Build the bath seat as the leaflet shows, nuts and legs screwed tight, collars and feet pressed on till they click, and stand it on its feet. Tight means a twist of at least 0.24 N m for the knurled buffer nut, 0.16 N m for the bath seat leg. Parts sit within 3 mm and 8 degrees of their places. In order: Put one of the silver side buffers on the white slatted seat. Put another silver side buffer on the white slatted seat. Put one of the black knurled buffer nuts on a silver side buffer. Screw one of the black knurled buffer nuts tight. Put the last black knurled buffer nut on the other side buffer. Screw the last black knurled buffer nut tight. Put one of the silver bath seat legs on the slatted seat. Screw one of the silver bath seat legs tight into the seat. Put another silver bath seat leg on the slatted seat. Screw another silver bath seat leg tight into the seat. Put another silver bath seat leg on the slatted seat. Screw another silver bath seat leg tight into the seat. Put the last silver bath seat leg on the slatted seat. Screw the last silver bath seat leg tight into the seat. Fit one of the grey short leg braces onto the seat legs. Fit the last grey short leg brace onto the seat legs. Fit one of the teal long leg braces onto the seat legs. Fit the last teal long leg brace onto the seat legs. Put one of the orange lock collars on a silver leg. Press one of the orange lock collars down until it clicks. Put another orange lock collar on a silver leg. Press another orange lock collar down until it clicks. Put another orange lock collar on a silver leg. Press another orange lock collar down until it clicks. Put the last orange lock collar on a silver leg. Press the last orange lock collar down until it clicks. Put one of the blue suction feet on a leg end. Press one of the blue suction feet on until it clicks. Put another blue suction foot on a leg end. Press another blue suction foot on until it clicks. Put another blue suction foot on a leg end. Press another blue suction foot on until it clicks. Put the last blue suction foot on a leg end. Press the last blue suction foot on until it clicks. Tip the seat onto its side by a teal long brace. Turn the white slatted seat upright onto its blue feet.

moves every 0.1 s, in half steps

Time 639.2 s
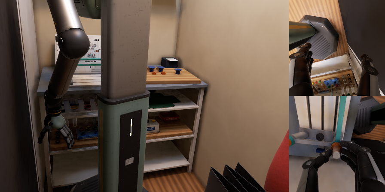C521 R386582607500600500549499413020t500480644i523516646m500518646r477516646e442475639 L402658497498600498400498505126t500576645i523426647m500426647r477426647e442533451

R502500498t500507498
R504506497t500508498i500497499m500497500r500497499
R504510497i500497499r500497499
R504512497m500496499
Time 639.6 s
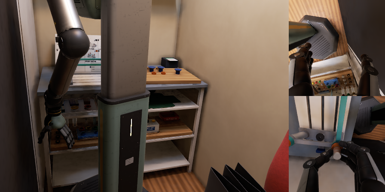C521 R386583607500600500549500413018t500482644i523513645m500518646r477513645e442475639 L402658497498600498400498505126t500576645i523426647m500426647r477426647e442533451

R503514495
R503518495
R504520497
R503524495m500496500
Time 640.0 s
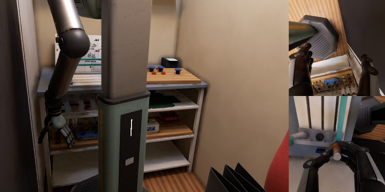C521 R386583607500600500549500413018t500483644i523512645m500519645r477512645e442476639 L402658497498600499400498505126t500576645i523426647m500426647r477426647e442533451

R505528495
R505532495
R500500500
hold
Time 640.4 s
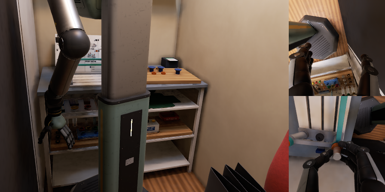C521 R386583607501600499549499413018t500482644i523512645m500518645r477512645e442476639 L402658497498600499400498505126t500576645i523426647m500426647r477426647e442533451

hold
hold
hold
Ri500499500
hold
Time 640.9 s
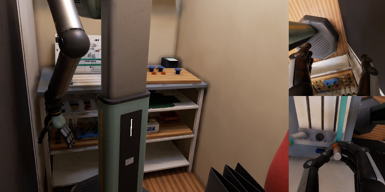C521 R386583607501600499549499413018t500483644i523512645m500518645r477512645e442476639 L402658497498600498400498505126t500576645i523426647m500426647r477426647e442533451

Rt500503499m500498500
R500502498t500499500i500501500m500500501
R500500498m500501500r500501500
R500498498t500499500i500502500
R500482498t500499500i500502500m500502500r500502500
R502458500502500502500t500498500i500503500m500503500r500503500
R520434509502504502500t500494500i500508501m500506501r500508501
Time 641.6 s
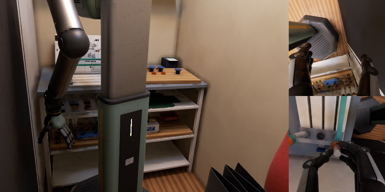C521 R386579607500600500549500413022t500480644i523514645m500520645r477514645e443473639 L402658497498600498400498505126t500576645i523426647m500426647r477426647e442533451

R542424520500510502500t500490500i500513501m500510501r500513501
R573442539500518502500t500488500i500515501m500513501r500515501
R602474557500526500500t500490501i500512501r500512501e598478558
R615498565500528500500t500493500m500506500r500508500e612490556
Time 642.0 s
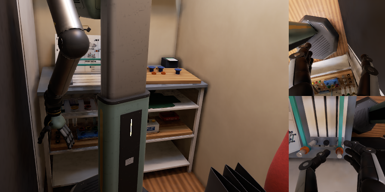C521 R400567616499600501538501407044t500470645i523528646m500532646r477528646e458466650 L402658497498600499400498505126t500576645i523426647m500426647r477426647e442533451

R620510567500530498500i500504500m500501500r500504500
R619516565498530498500t500498500i500502500m500499500r500502500
R617516563500528500500
R615514561500528500500
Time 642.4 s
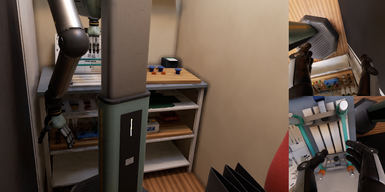C521 R426570631499600500516501401048t500467645i523531646m500533646r477531646e486467659 L402658497498600498400498505126t500576645i523426647m500426647r477426647e442533451

R615516561500530500500e628502505
R617516563500530498500
R615516563500528498500
R617516565500528500500
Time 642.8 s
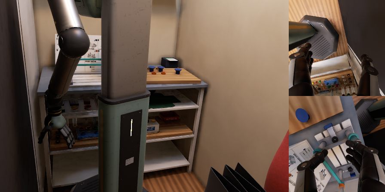C521 R451574646499600500493500400048t500466645i523531646m500532646r477532646e515469658 L402658497498600498400498505126t500576645i523426647m500426647r477426647e442533451

R615516563500528500500
R617516563500530500500
R617514561502530500500
R617514563502530498500
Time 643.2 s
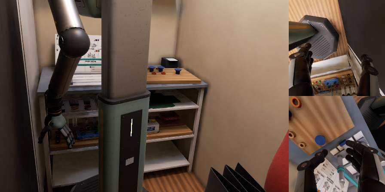C521 R476578661499600500471500404048t500466645i523531646m500532646r477532646e541471649 L403658497498600498400498505126t500576645i523426647m500426647r477426647e442533451

R613516562500530498500
R613518562500530500500
R610520560502528500500
R612532560502528498500
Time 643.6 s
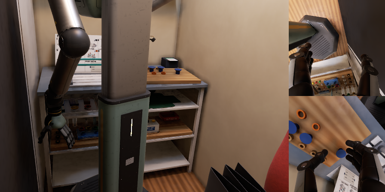C521 R502582675499600500451499413048t500466645i523531646m500532646r477532646e554472639 L403658497498600498400498505126t500576645i523426647m500426647r477426647e442533451

R604546557502526500500
R586564547500522500500
R564578537500516500500
R536572521502510500500
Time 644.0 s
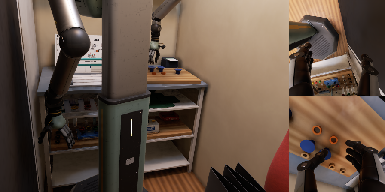C521 R521596686499600499437499423048t500466645i523531646m500532646r477532646e553475640 L403658497498600498400498505126t500576645i523426647m500426647r477426647e442533451

R513554508
R502530500
R499510496
hold
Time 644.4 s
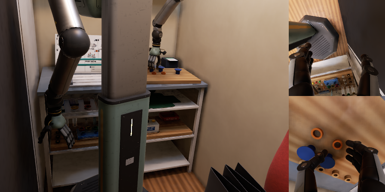C521 R523605688499600500435499424048t500466645i523531646m500532646r477532646e549478642 L402658497498600498400498505126t500576645i523426647m500426647r477426647e442533451

hold
hold
hold
R498498498
R495498497
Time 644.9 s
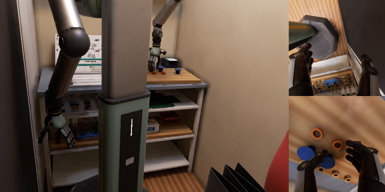C521 R523605688499600500435499424048t500466645i523531646m500532646r477532646e549478642 L403658497498600498400498505126t500576645i523426647m500426647r477426647e442533451

hold
hold
R500512498500500498500e498516500 Le505508493
R502528500
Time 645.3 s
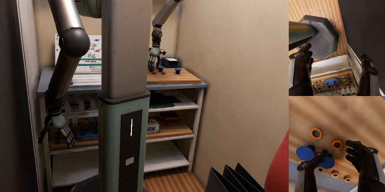C521 R522606687500600500435500424048t500466645i523531646m500532646r477532646e549479643 L402658497498600499400498505126t500576645i523426647m500426647r477426647e442533451

R502534500 L500500498
R500530500
R499528496
R499520496
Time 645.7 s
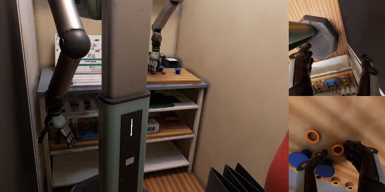C521 R523613688500600500435500424048t500466645i523531646m500532646r477532646e546483644 L402658497498600498400498505126t500576645i523426647m500426647r477426647e442534450

R500510498
hold
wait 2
Rt500503500i500497500m500497500r500497500
Rt500507500i500493500m500493500r500493500
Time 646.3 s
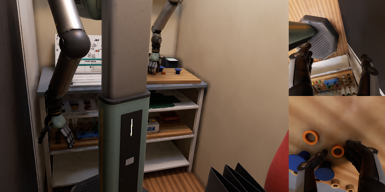C521 R523615688500600500435500424048t500467645i523531646m500532646r477531646e545484645 L402658497498600498400498505126t500576645i523426647m500426647r477426647e442534450

Rt500510500i500490500m500490500r500490500
Rt500512500i500489500m500488500r500489500
Rt500512500i500488500m500488500r500488500
Rt500503499i500499500m500499500r500499500
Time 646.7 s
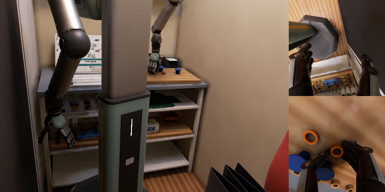C521 R523615688500600500435500424030t500476646i523520647m500524647r477520646e545484645 L402658497498600498400498505126t500576645i523426647m500426647r477426647e442534450

Rt500510496i500498499m500495498r500498499
Rt500517492i500496497m500490496r500497497
R500492498t500519492i500494497m500487495r500494497
R500478498t500518493i500492498m500483495r500492498
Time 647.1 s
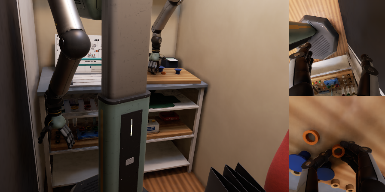C521 R523614688500600500435500424029t500481643i523515644m500527647r477516644e545484645 L402658497498600498400498505126t500576645i523426647m500426647r477426647e442534450

R498470498t500515495m500480494
R500470498i500495499m500477493
R499478496t500514495i500495499m500475493
Rt500515495
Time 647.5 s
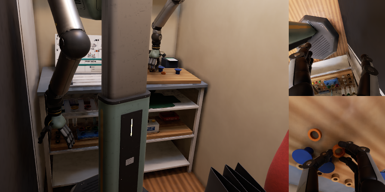C521 R523609687500600500435500424028t500482643i523512644m500528647r477511644e548481643 L402658497498600498400498505126t500576645i523426647m500426647r477426647e442534450

R498496498
hold
hold
R491478495500498500500
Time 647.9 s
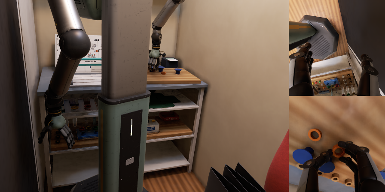C521 R522609688500600500435500424028t500481644i523511644m500527648r477511644e548481643 L402658497498600498400498505126t500576645i523426647m500426647r477426647e442534450

R479456493500496500500
R456446489500490500500
R435442484498484500500
R418444480498482500500
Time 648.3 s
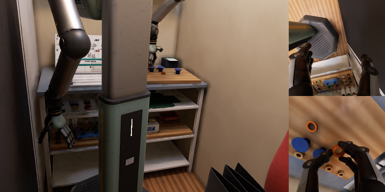C521 R513598685499600500441499419028t500481644i523511644m500527648r477511644e550478642 L403658497498600498400498505126t500576645i523426647m500426647r477426647e442534450

R412450479498480500500
R410456479498478500500e467488525
R408458480498478500500
R406458478496478501500
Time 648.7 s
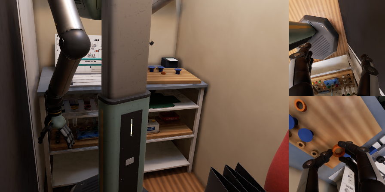C521 R494588681499600499455498411028t500481644i523511644m500527648r477511644e544475646 L402658497498600498400498505126t500576645i523426647m500426647r477426647e442534451

R407462476496478501500
R406460478498478500500
R405460476498478500500
R408462478498480500500
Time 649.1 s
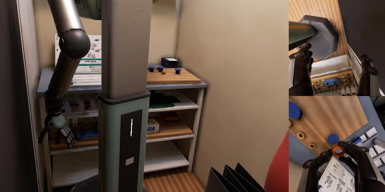C521 R473579676500600497471497404028t500481644i523511644m500527648r477511644e533474652 L402658497498600498400498505126t500576645i523426647m500426647r477426647e442534451

R408462478498480500500e433486526
R406462478496478501500e425482526
R403466476496476501500m500475492e420484520
R405474476498478500500
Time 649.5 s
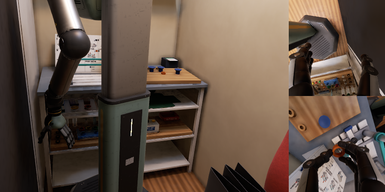C521 R453572671500600494487494401028t500481644i523511644m500527648r477511644e517471657 L402658497498600498400498505126t500576645i523426647m500426647r477426647e443534450

R413482477498480500500
R435498484498484500500
R464516489500492500500
R485514494500496502500
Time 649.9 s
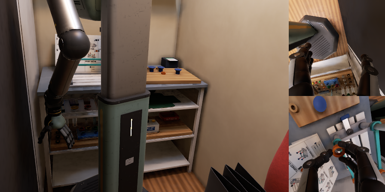C521 R438572668501600493499493400028t500481644i523511644m500527647r477511644e504471659 L402658497498600498400498505126t500576645i523426647m500426647r477426647e443534450

hold
hold
hold
hold
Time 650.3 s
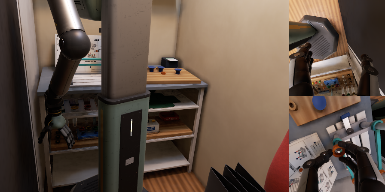C521 R438573668500600493499493400028t500481644i523511644m500527647r477511644e504472659 L403658497498600498400498505126t500576645i523426647m500426647r477426647e443534450

hold
R499500496
R499504496498500500500
R497508496
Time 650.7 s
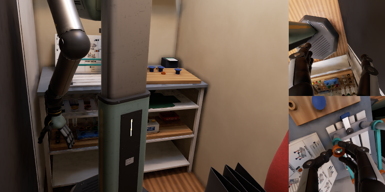C521 R438573668500600493499493400028t500481644i523511644m500527647r477511644e503472659 L402658497498600498400498505126t500576645i523426647m500426647r477426647e443534450

R497508496498500502500
R497508496
R499510496
R502510498
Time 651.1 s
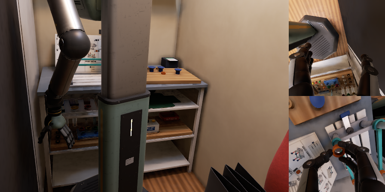C521 R437576667499600492499492400028t500481644i523511644m500527647r477511644e503473659 L402658497498600498400498505126t500576645i523426647m500426647r477426647e443534450

R502510498
R500510498
R500508498
R500508498
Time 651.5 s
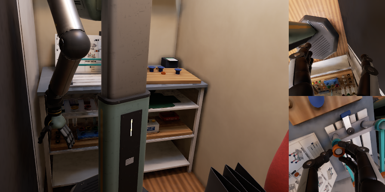C521 R437578668499600492499492400028t500481644i523511644m500527647r477511644e503475659 L402658497498600498400498505126t500576645i523426647m500426647r477426647e443534450

R499510496
R499510496
R500510498t500515495i500496498m500475491
R500510498
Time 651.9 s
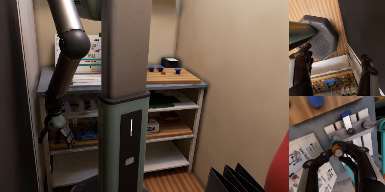C521 R437581667499600492499492400028t500481644i523511644m500527647r477511644e502476659 L402658497498600498400498505126t500576645i523426647m500426647r477426647e443534450

R500508498
R502508498
R502510498
R500510498
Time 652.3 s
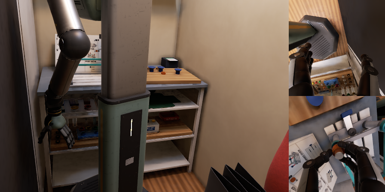C521 R438583667499600492499492400028t500481645i523511644m500526647r477510644e502477659 L402658497498600498400498505126t500576645i523426647m500426647r477426647e443534450

R500508498
R500508498
R500510498
R500508498t500516494i500498499r500501500
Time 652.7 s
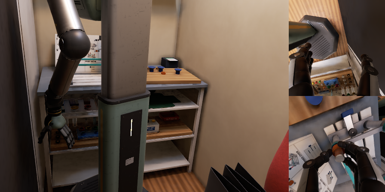C521 R437586667499600492499492400028t500481645i523511644m500526647r477510644e501479659 L402658497498600498400498505126t500576645i523426647m500426647r477426647e443534450

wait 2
R500498498t500511496i500498499m500482494
Rt500503499i500499500m500495499r500500501
R500496498t500499500i500501500m500501500r500501500
hold
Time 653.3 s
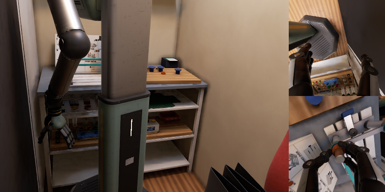C521 R437586667499600492499492400030t500480645i523511644m500528647r477511644e501479659 L402658497498600498400498505126t500576645i523426647m500426647r477426647e443534450

R500496498t500499500i500501500r500501500
R501494496t500499500i500501500m500500499r500502500
R501488494506500499500t500496500i500504500m500503500r500504500
R499482492510500498500t500491500i500513501m500506500r500514502
